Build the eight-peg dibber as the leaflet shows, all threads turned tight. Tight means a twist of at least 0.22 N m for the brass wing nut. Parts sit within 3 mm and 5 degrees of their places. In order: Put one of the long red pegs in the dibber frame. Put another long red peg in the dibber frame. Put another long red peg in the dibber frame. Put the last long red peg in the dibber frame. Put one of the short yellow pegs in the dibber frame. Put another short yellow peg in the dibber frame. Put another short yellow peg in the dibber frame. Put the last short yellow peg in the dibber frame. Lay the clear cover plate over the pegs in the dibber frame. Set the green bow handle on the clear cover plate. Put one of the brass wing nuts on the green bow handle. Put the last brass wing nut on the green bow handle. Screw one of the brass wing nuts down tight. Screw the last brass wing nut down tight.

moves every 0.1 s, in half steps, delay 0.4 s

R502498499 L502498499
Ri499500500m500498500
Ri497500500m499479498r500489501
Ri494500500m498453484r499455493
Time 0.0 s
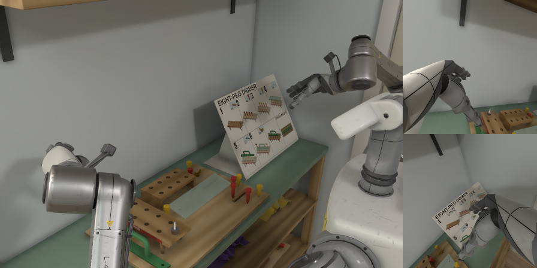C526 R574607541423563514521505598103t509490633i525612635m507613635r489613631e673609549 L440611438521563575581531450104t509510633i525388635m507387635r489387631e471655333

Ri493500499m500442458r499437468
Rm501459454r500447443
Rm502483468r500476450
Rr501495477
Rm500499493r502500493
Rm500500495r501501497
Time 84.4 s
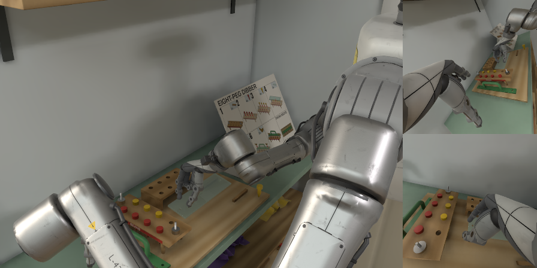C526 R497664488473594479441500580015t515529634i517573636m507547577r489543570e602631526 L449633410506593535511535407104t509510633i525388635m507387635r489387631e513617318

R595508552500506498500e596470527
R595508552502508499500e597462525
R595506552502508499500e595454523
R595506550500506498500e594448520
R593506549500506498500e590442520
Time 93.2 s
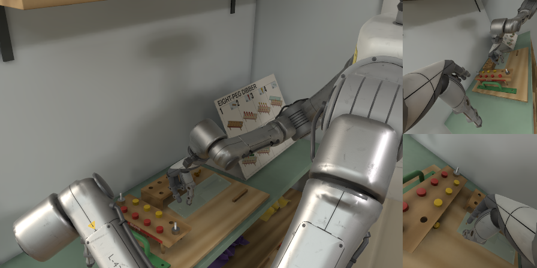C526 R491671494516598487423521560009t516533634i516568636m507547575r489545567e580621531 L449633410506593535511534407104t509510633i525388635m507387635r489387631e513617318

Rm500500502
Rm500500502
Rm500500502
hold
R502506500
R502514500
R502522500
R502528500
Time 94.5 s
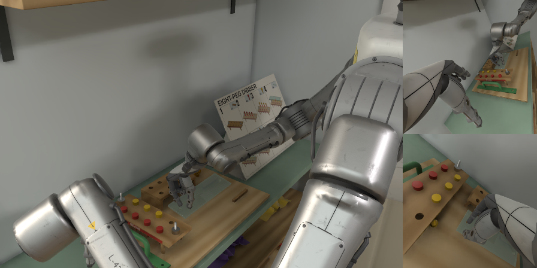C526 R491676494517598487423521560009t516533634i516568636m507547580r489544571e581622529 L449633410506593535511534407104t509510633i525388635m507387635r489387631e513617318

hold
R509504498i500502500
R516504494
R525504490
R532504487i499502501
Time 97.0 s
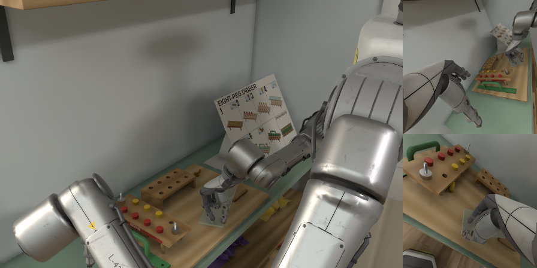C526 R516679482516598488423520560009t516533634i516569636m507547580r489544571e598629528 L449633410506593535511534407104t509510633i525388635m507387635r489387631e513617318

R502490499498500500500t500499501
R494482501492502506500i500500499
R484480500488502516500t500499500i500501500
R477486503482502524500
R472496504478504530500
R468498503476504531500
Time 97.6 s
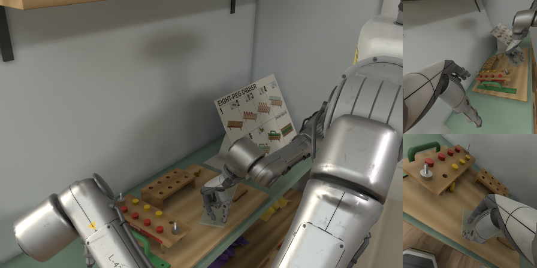C526 R515677482514598485423520560009t515532635i516568635m507547580r489544571e599629528 L449633410506593535511534407104t509510633i525388635m507387635r489387631e513617318

R467500500476504531500e535504500
R467500502476504531500
R469500501476504531500
R467500500476506531500
R467502500476506531500
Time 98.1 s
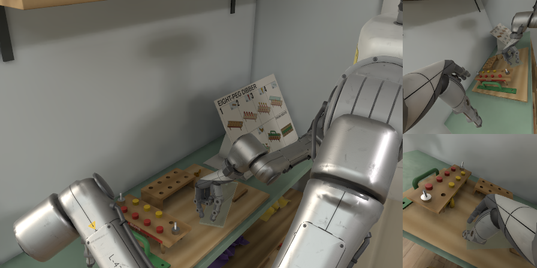C526 R506675481490594467420512559010t515531634i516569636m507547580r489544571e608630529 L449633410506593535511534407104t509510633i525388635m507387635r489387631e513617318

R467502500476504531500
R469502501476504531500
R475500500482504524500
R485500501488504518500
R494500501
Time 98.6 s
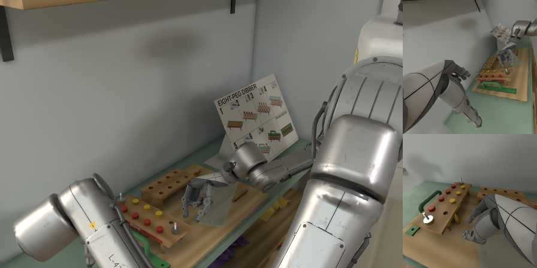C526 R495675480465578448420504560010t515531634i516569636m507547580r489544571e616634523 L449633410506593535511534407104t509510633i525388635m507387635r489387631e513617318

R500500500
hold
hold
hold
R499500498
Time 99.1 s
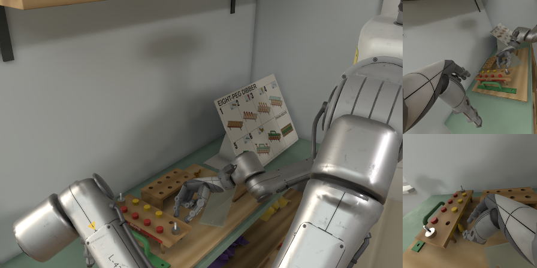C526 R490675480454567442421500562010t515531634i516569636m507547580r489544571e619637516 L449633410506593535511534407104t509510633i525388635m507387635r489387631e513617318

R496502493
R491506487e485502494
R488508483500498502500
R488508483
R491510486
R496506493
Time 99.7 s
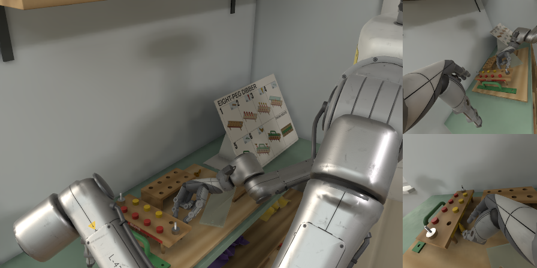C526 R489676478454567442421500562010t515531634i516569636m507547580r489544571e617638515 L449633410506593535511534407104t509510633i525388635m507387635r489387631e513617318

R499504498t500501500i500497500
Rt501505500i501494500
R500500498
Ri501494500
Rt500504500i500496500
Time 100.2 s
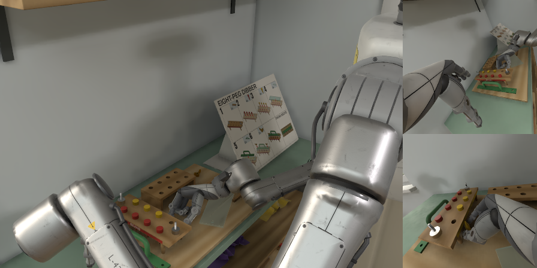C526 R486678475454567441421500561010t515531634i516569636m507547580r489544571e615639512 L449633410506593535511534407104t509510633i525388635m507387635r489387631e513617318

hold
R503498503t500501500i500497499
R507498506t500504498i501493497m500500499r500500499
R512496511t501509497i502489496m500500496r500500497
R516494518t501511496i502489496
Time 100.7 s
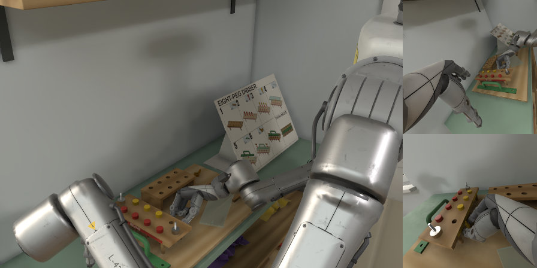C526 R486678475454567441421500561001t516537634i517562636m507547580r489544571e614639511 L449633410506593535511534407104t509510633i525388635m507387635r489387631e513617318

R519492525503500497500t501511497m500500496r500500497
R515494524515496489500t501511497m500500497r500500497
R507494520525494483500t501511497m500500497r500500497
R504494517530492478500t501511497m500500497r500500497e455470557
R504494517532492477500t501511497m500500497r500501497e448468553
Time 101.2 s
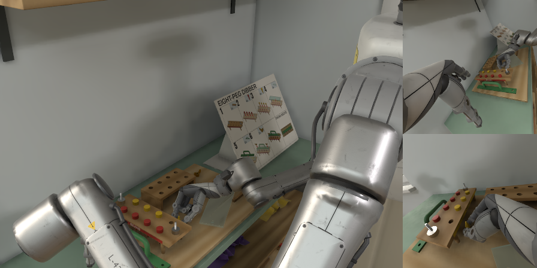C526 R489678479455568442421500561000t516537634i518560635m507547576r489544568e617638515 L449633410506593535511534407104t509510633i525388635m507387635r489387631e513617318

R502494517532492477500t501510497m500500497r500501497e447468543
R503494515532492479500t500510497m500500497r500501497e445472534
R503494513532490479500t500511497m500500497
R503496515532492477500t500511497m500501497r500501498
R501496513532492479500t500511497
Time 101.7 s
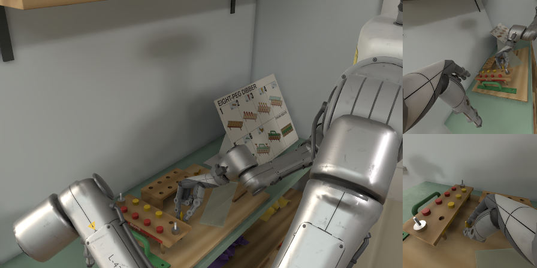C526 R490677485472588461417499556000t516537634i518560635m507547572r489544563e606631527 L449633410506593535511534407104t509510633i525388635m507387635r489387631e513617318

R502498507532492479500t500511497m500501499r500502499
R501500502534494479500t500511497
R502500499533496481500t500511497e441488488
R501500496535496484500t500511497
R501500496535494482500t500511497
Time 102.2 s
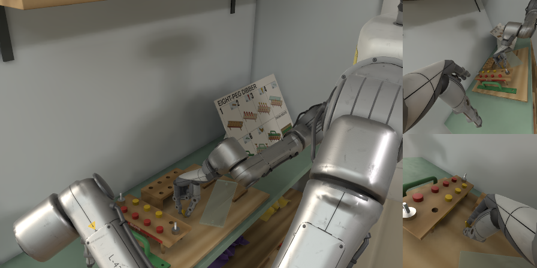C526 R491677489492599488413499549001t516537634i518560635m507548568r489546560e593625531 L449633410506593535511534407104t509510633i525388635m507387635r489387631e513617318

R501500496535494482500t500511497
R501502496533496481500t500511496
R503502497533496481500t500511496
R502502499535494484500t500511497e449490471
R502504499535494484500t500510497
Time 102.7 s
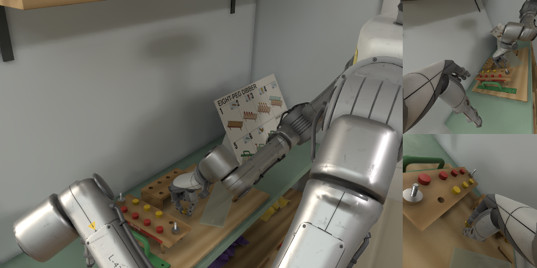C526 R492678490509598520411499545001t516537634i518560635m507549568r489547560e578623526 L449633410506593535511534407104t509510633i525388635m507387635r489387631e513617318

R502504499533496483500t500511497
R503506497528496484500t500511497
R502508499521496489500t500511497i501490497
R502506499512498495500t500511497
R502504500t500508498i501492498
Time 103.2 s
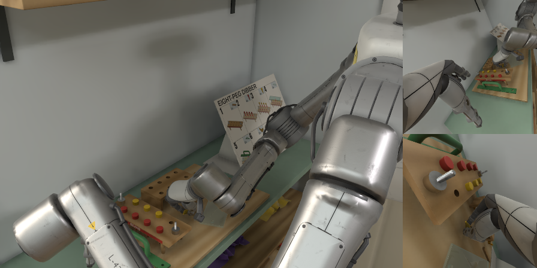C526 R492679490522584550409499540001t516537634i518560635m507549568r489547560e566622517 L449633410506593535511534407104t509510633i525388635m507387635r489387631e513617318

Rt500502499i501497499
R504502501t500499500i500500499
Rt500499500
R502500500i500501500
Rt500499500i500501500
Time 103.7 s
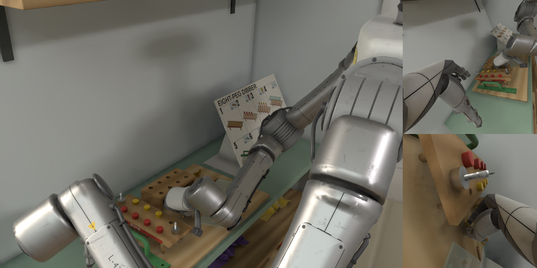C526 R493680490525577559408500539001t516537634i517561636m507549568r489547560e563622513 L449633410506593535511534407104t509510633i525388635m507387635r489387631e513617318

Rt500497500i500503500
Rt499493500i499509500m500499503r500499503
Rt499493500i499510500m500497505r500497507
Rt499496500m500499508r500497507
Rm500500505r500498507
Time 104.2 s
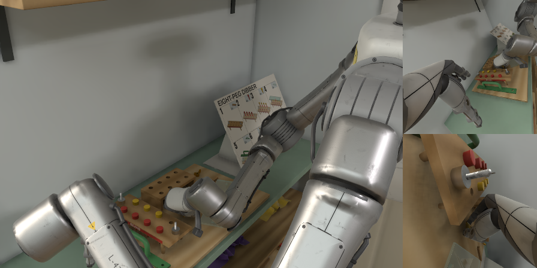C526 R492681490525577559408500539005t516534634i517563635m507549568r489547560e563622513 L449633410506593535511534407104t509510633i525388635m507387635r489387631e513617318

Rm500500503
Rm499500502r500500503
R504496501m499500502
R504490501m500500502
R503486503493500502500m500500502
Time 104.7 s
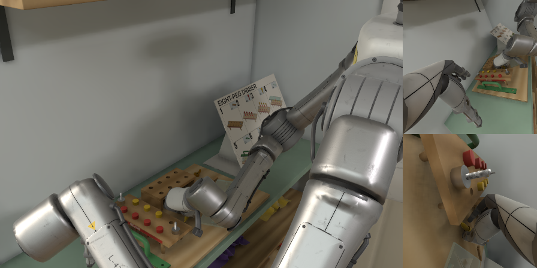C526 R492681490525577559408500539015t515528634i516573635m507547576r489543570e563622513 L449633410506593535511534407104t509510633i525388635m507387635r489387631e513617318

R504484509479500509500m500500503e518494535
R507488514468500513500e535494550
R510492517466500514500m500501502e546498550
R511496515465500516500e552500548
R509496514465500516500e555498546
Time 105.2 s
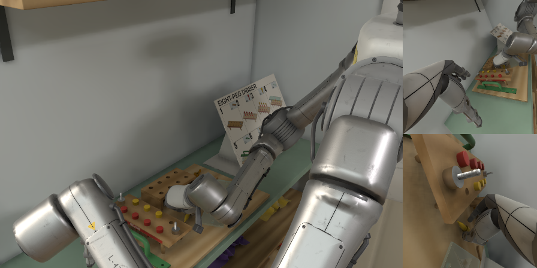C526 R493679491523581554408500539015t515528634i517573635m507546579r489544571e565622517 L449633410506593535511535407104t509510633i525388635m507387635r489387631e513617318

R509498514463500516500e558496543
R508498516463500516500e560496541
R510498517463500516500e561496537
R510498517463500516500e562496533
R510498519465500516500e560494531
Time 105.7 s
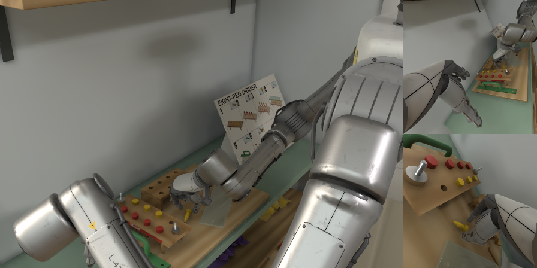C526 R494678493510597524408500539015t515528634i517573635m507547581r489544571e579621530 L449633410506593535511535407104t509510633i525388635m507387635r489387631e513617318

R510500517465502516500e559494527
R510502517463502516500
R508502516463500516500
R508502516465500518500
R510502517465500518500
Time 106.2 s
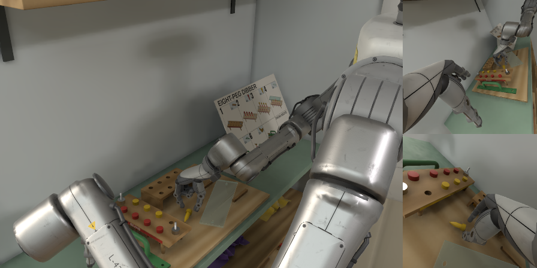C526 R495678496496599491408500539015t515528634i517573635m507547581r489544571e596620539 L449633410506593535511535407104t509510633i525388635m507387635r489387631e513617318

R510502517463500516500
R508502516463500516500
R507504514468500515500
R506502510477500511500
R505502505484502506500
